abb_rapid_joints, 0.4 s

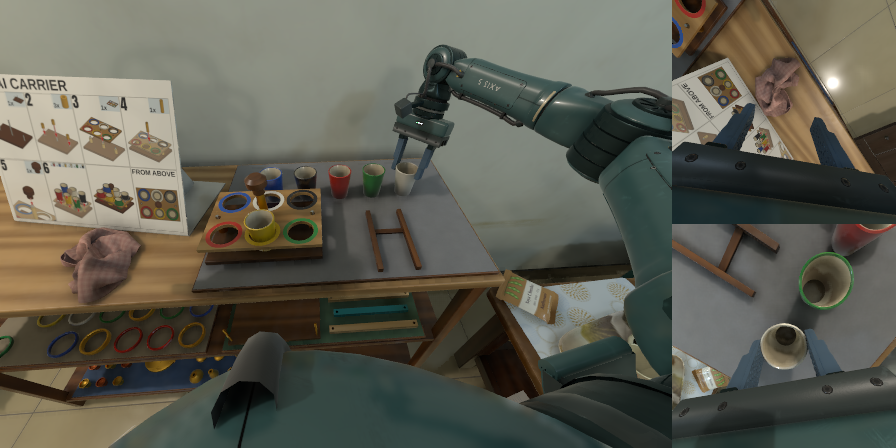R joints 91 43 -88 61 -76 96 -105, 555 -307 878, -13 22 -97, 83 56 1, 51. L joints 103 66 -72 96 -82 111 -119, 444 367 1036, 12 -6 -99, -48 87 -11, 70. Torso joints 283. Base. Head -14 46. Camera 107 -20 1212, 68 -17 -72, -25 -97 0
T_ROB_R: MoveAbsJ [91.0,42.8,-87.5,60.5,-76.4,96.5,-105.1], vmax, fine, tool0;
T_ROB_R: g_MoveTo 51.3;
T_ROB_L: MoveAbsJ [102.9,66.0,-72.3,95.6,-81.7,111.1,-118.5], vmax, fine, tool0;
T_ROB_L: g_MoveTo 70.3;
Set_torso [282.6];
Set_base [0.0,0.0,0.0];
Set_head [-14.2,45.9];

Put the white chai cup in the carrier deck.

T_ROB_R: MoveAbsJ [93.8,42.2,-86.7,59.8,-75.9,99.8,-104.3], vmax, fine, tool0;
T_ROB_R: g_MoveTo 41.5;
T_ROB_L: MoveAbsJ [102.9,66.1,-72.2,95.6,-81.7,111.1,-118.5], vmax, fine, tool0;
